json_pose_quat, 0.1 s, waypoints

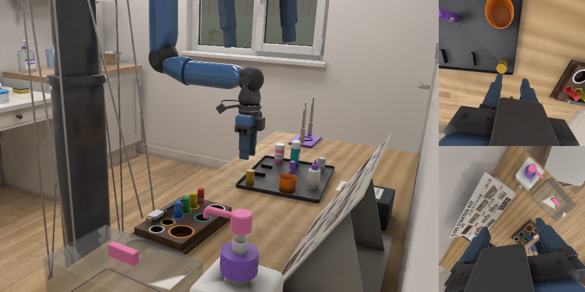R 731 -84 484, 15 3 -99, -36 -93 -8, 94. L 375 294 117, 2 -1 -100, 34 -94 1, 38. Base. Camera 1193 -606 517, -69 66 -30, 68 73 4
{"right": {"position": [0.731, -0.084, 0.484], "rotation": [0.030, -0.980, 0.185, -0.071], "gripper": 0.094}, "left": {"position": [0.375, 0.294, 0.117], "rotation": [0.004, 0.985, 0.172, 0.008], "gripper": 0.038}, "base": [0.000, 0.000, 0.000]}

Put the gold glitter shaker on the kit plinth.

{"right": {"position": [0.732, -0.084, 0.483], "rotation": [0.029, -0.981, 0.180, -0.068]}, "left": {"position": [0.369, 0.320, 0.090], "rotation": [-0.002, 0.985, 0.171, 0.000]}}
